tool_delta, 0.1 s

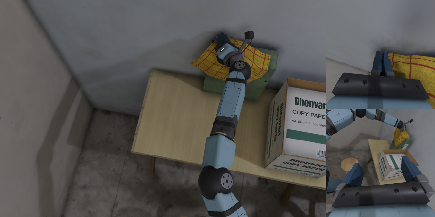R 660 950 46, -82 26 51, 38 -41 83, 94. L 177 1069 697, -27 24 93, 69 72 2, 3. Camera 1459, -4 93 36, 100 4 0

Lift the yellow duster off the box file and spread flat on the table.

R499501500500500500500 L505505502508505511497
